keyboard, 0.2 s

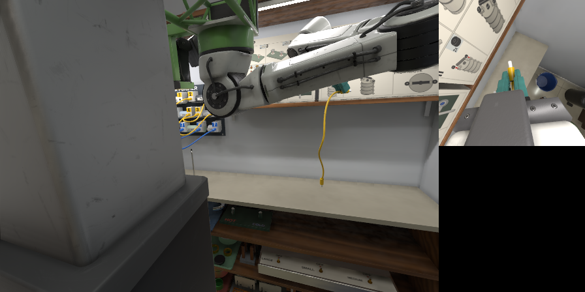R 447 17 753, 57 80 17, 29 0 -96, 14. Base. Camera 476, -2 26 97, 100 7 0

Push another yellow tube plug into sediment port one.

> x14
